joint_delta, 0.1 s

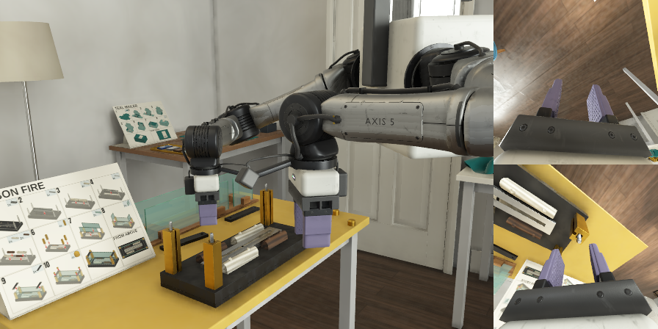R joints 66 19 -80 97 68 -94 76, 485 -16 1012, 0 1 -100, 0 100 1, 44. L joints 78 82 -84 135 85 -87 52, 340 361 1109, 0 0 -100, -1 -100 0, 44. Torso joints 457. Base. Camera 508 998 1369, -11 -97 -23, -99 12 -3

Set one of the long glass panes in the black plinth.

R495557502526504512436486 B500500500
